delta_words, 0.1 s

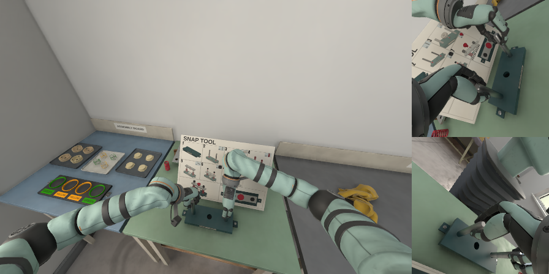R 89 551 251, -1 100 -1, -32 -1 -95, 13, tips 13 26 105, 17 52 105, 4 51 105. L -49 550 276, 0 100 0, -75 0 -67, 13, tips 13 -27 104, 18 -54 106, 3 -52 106. Base. Camera 1454, 1 61 79, 100 -1 0

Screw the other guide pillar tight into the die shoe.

R left 1 near 1 cw 17 close 13t501511496i500494498m500498499 L down 1 near 1 cw 17 close 13t501491496i499507497m500502498 B500500500
